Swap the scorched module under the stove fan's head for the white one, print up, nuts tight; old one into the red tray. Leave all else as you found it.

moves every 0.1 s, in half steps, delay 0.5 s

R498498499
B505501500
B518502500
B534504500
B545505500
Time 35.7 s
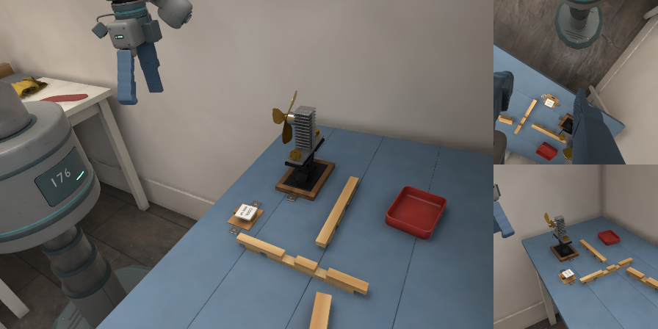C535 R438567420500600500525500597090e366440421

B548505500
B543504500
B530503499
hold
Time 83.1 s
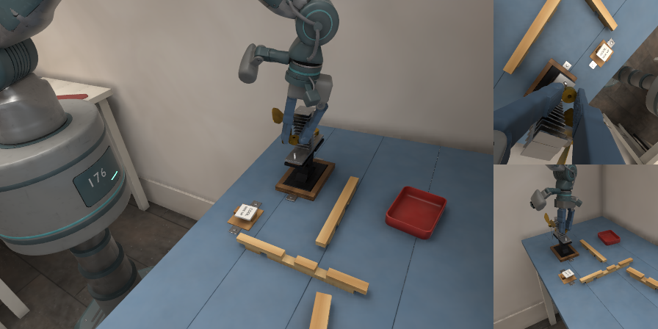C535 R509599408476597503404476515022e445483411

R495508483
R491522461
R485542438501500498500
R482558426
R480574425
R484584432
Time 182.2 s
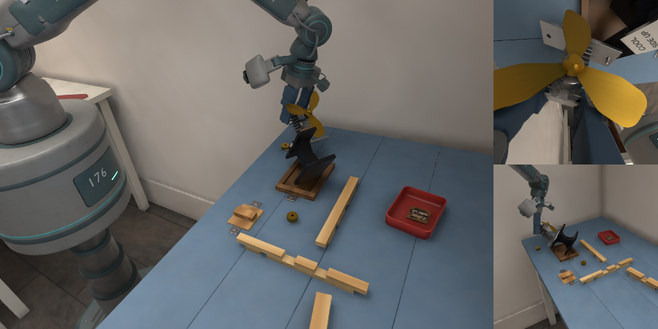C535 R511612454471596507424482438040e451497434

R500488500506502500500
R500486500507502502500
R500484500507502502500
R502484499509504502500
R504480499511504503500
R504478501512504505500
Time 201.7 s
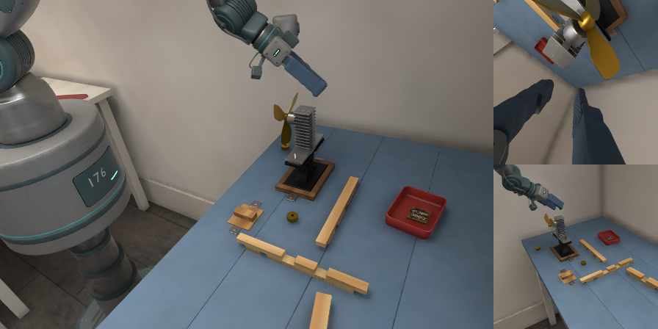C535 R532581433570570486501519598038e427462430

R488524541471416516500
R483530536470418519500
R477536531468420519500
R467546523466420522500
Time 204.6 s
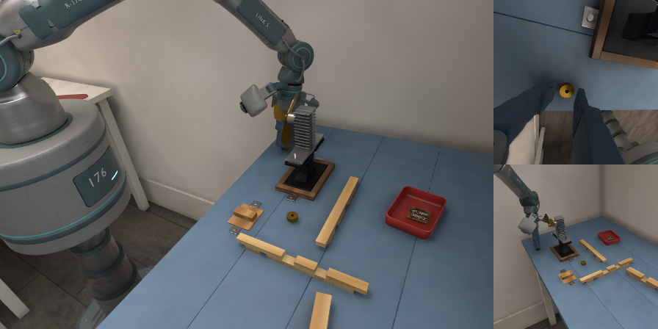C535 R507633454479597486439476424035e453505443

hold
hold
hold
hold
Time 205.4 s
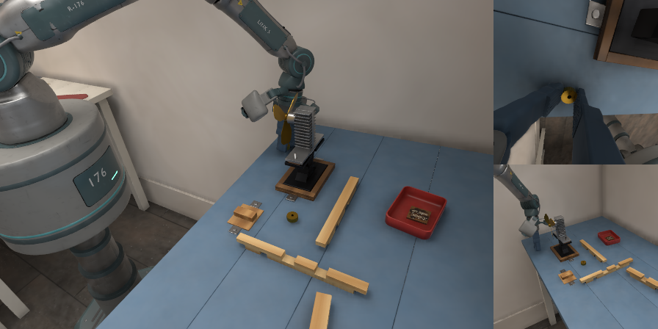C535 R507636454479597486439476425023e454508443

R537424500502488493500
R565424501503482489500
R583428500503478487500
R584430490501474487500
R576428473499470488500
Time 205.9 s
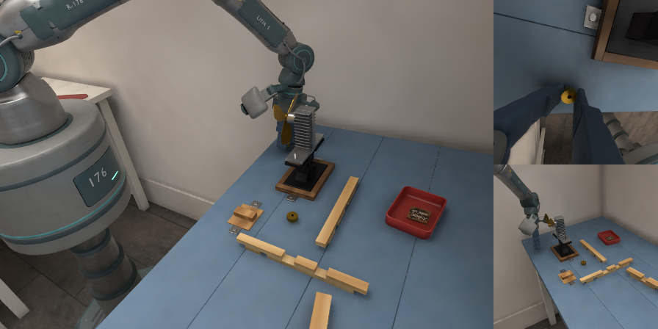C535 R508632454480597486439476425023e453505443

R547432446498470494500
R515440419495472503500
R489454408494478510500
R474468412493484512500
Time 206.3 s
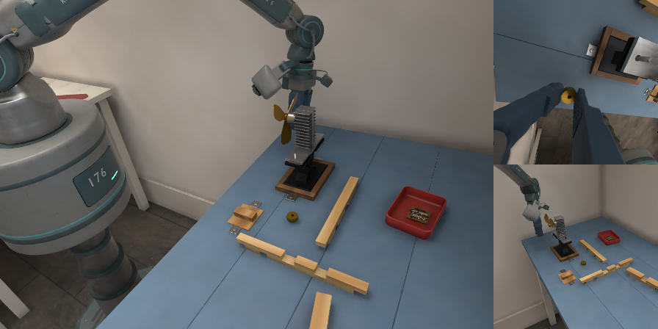C535 R520617454488598486447481417023e451501442

R473478431495490512500
R479484454496492509500
R490490478
hold
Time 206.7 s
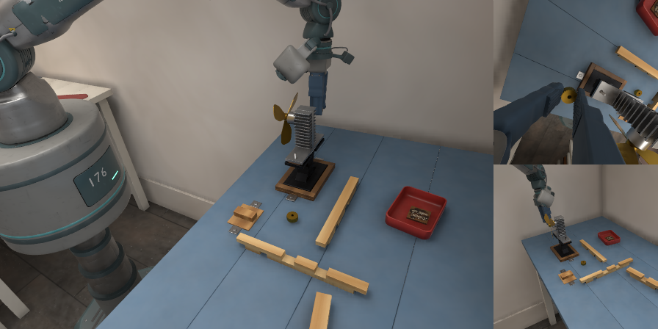C535 R531603444494598483465482408023e451498436

hold
R496498499
hold
hold
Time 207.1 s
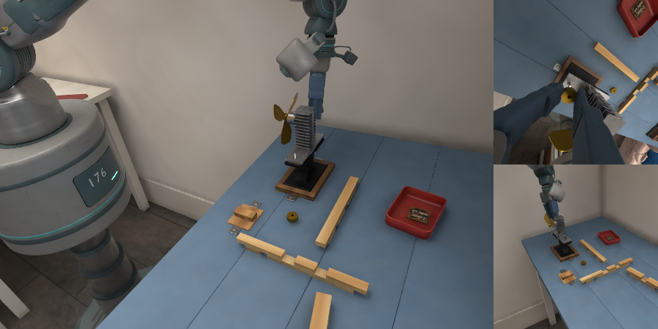C535 R527599429488597479476477406023e450493430

hold
R495514497
R493530496
R493536496
R495526497
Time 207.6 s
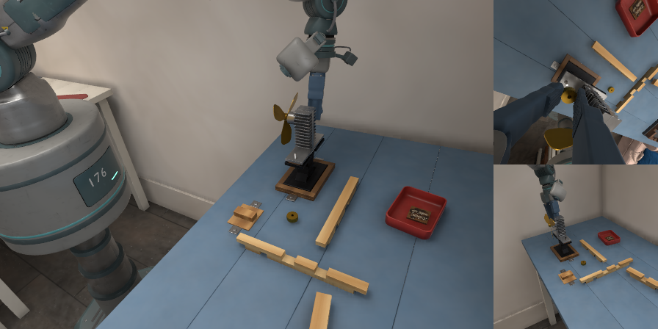C535 R526598428487597478477476406023e450493430

R495518497
R498512499
R498506499
hold
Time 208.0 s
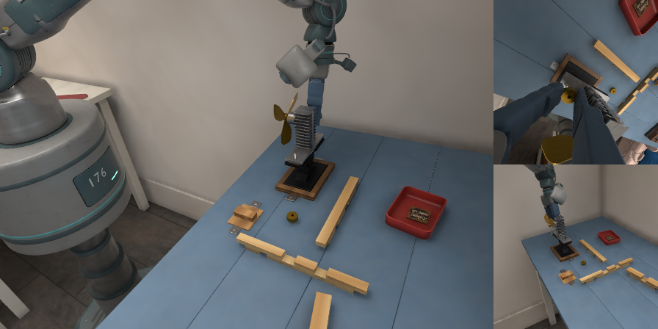C535 R526603428487597478476476406023e451494430

hold
hold
R498502499
R498506499
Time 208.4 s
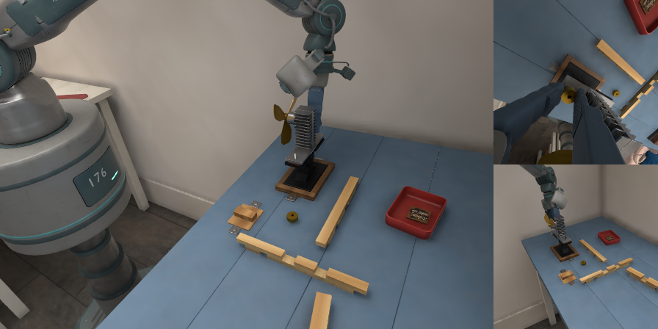C535 R526607428487597478476476406023e452497430

R498510499
R496508499500506500500
R494504500500532500500
R490502503500564500500
R487502506500594500500
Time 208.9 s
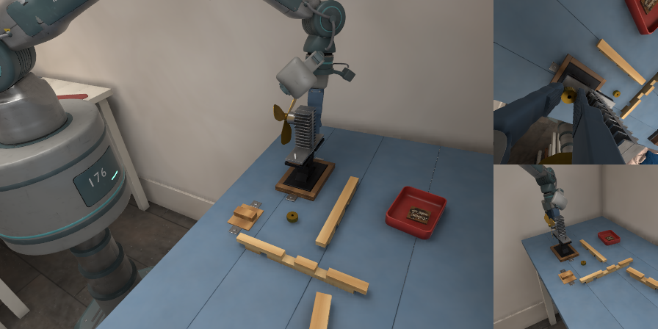C535 R526608428487597478476476406023e452497430

R488502508499612498500
R488502509497620497500
R491502511496620499500
R495502512494620502500
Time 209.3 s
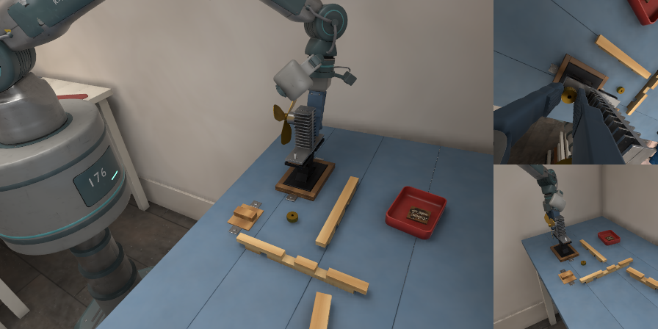C535 R525609428484597480462476411022e453499430

R497502511494620502500
R499500511495622503500
R503500510497618503500
R502500508499604502500
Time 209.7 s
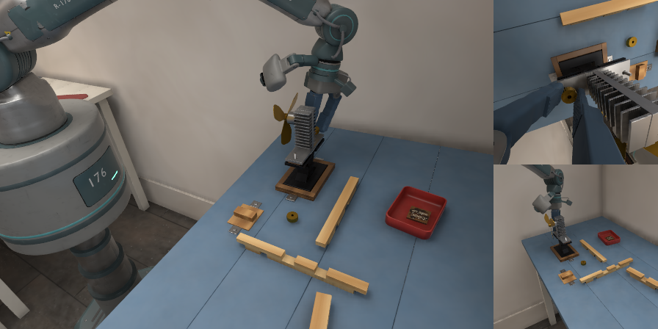C535 R524610430476597496409476466022e455503426

R501500504501584502512
R499500502501550502500
R496500499501520502500
R496500499
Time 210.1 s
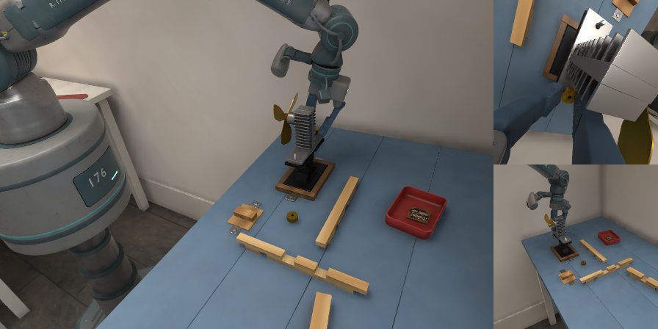C535 R524610433480597513416476549022e454501421

hold
hold
R498496499500498500500
R495488497500484500500
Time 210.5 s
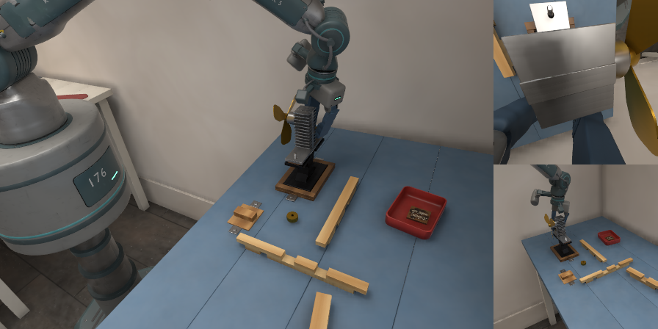C535 R525610434488597521450476583028e453496419

R491480498500464500500
R488480495499432498500
R487484491501404498500
R491490488502392499500
R492496486504388499500
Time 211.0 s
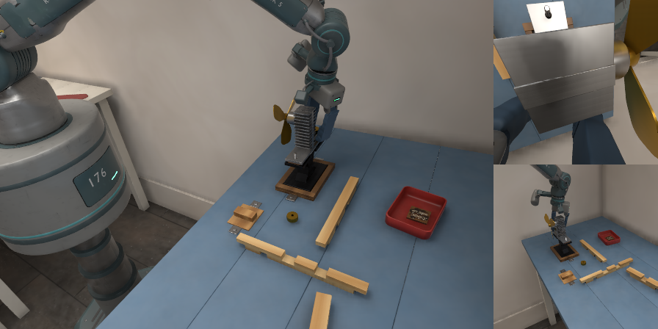C535 R525610434487597521449476582035e453496419

R493500483504388499500
R498496484504388501500
R500496485504388501500
R502498485502390501500
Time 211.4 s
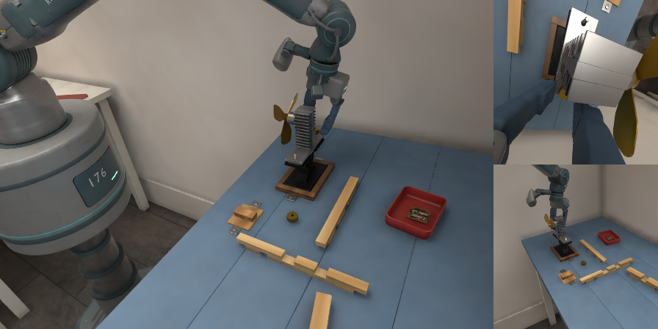C535 R524607433479597512413476543035e453497420

R505502486501390502500
R508506490500392500500
R507510494500418500500
R504510499500448500475
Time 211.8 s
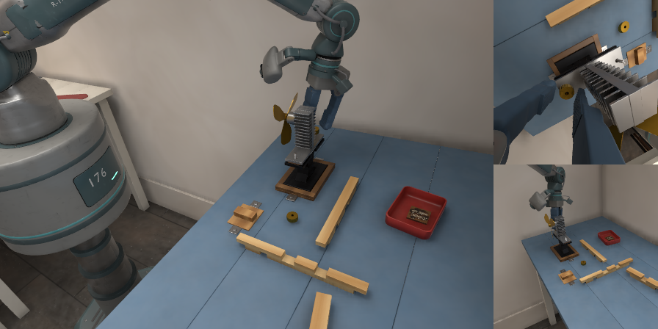C535 R523606430476597496410476465035e454501424

R502508499499476498500
R499502498499492498500
R498498499
R498498499500506500500
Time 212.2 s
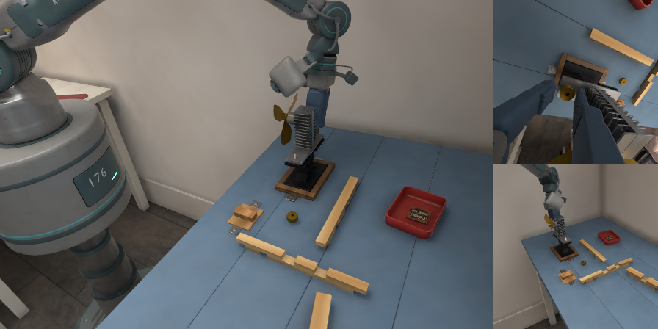C535 R525608428484597481462476411035e453499428

R494498500500534500500
R490498503500566500500
R489498505499594498500
R489498507499612498500
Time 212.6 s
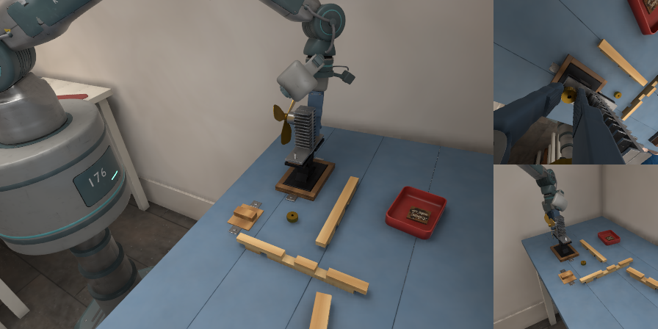C535 R526609428487597478477476406023e453498430

R490498509498620499500
R492498510496620499500
R495498512494620500500
R497498511494620502500
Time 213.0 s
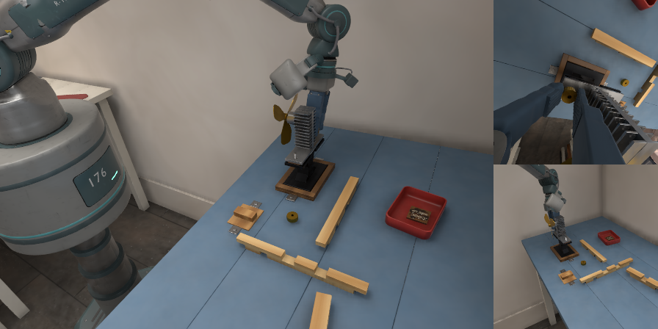C535 R525609429481597483448476418022e454501429

R501498510494620502500
R503498510497618503500
R503498505499606502500
R503498503501586502512
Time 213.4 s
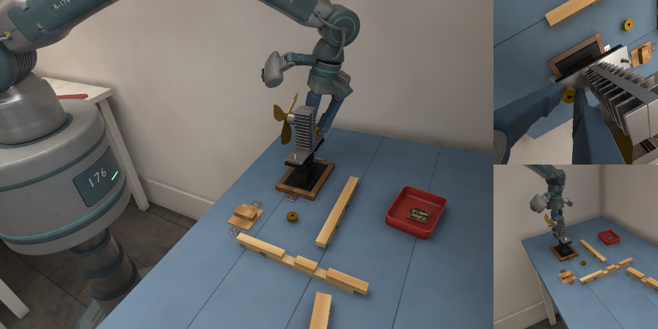C535 R524609431476597501404476486022e455503424

R500498500501550502500
hold
hold
R497496497500498500500
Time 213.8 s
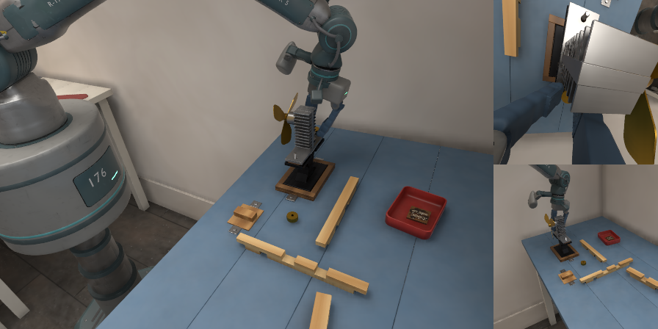C535 R525610434482597516427476564022e454500420

R494490500500486500500
R492484500499466498500
R489482497501432498500
R487484491502402499500
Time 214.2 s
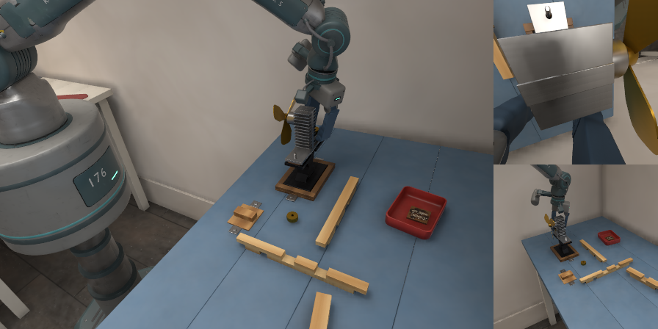C535 R525610434487597521450476583034e453496419

R490490486502390499500
R492496486503388497500
R494498485504388499500
R498496484504388501500
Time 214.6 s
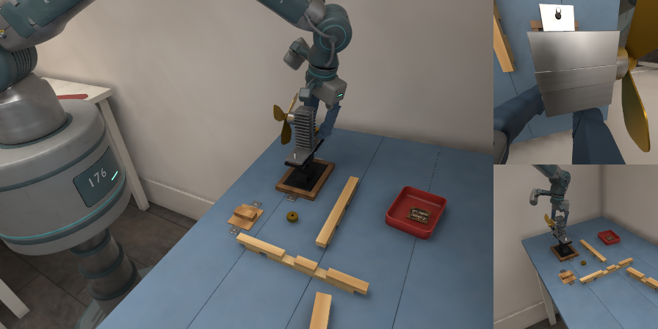C535 R525608434485597518436476573034e453496419

R502496485504390501500
R502498485502390501500
R505496486501388502500
R506494490500392500500
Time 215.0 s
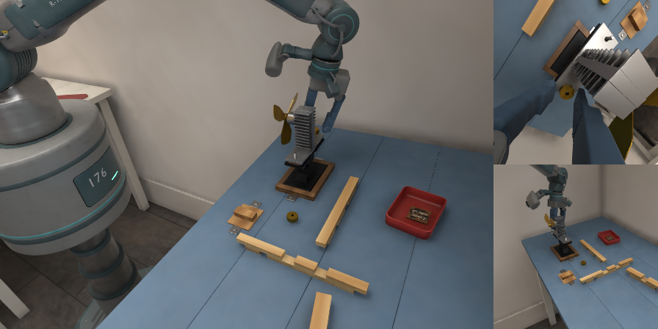C535 R523607432476597504403476504034e454500422

R506492492499418498500
R503492495499448498500
R501496498500476500500
hold
